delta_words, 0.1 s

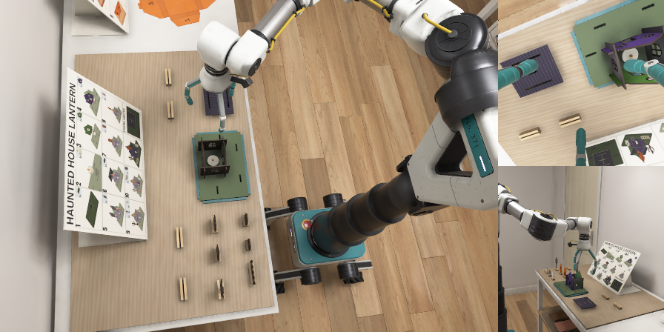R 24 1011 534, 1 100 -3, -68 -1 -73, 128, tips 0 -70 200, 61 35 199, -61 35 200. Base. Camera 1174, 12 94 33, 99 -12 0

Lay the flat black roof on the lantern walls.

R left 5 down 22 away 56 tipaway 1 cw 18 open 2t500499500i501501500m499501500 B500500500
